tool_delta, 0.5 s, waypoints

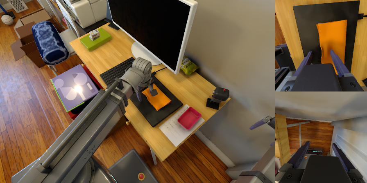R 492 669 156, 0 100 0, 61 0 -79, 80. L -5 668 373, 4 100 2, 81 -4 59, 62. Camera 717, -6 86 51, 100 7 0

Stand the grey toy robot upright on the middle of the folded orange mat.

R500500494 L500498494500500500500
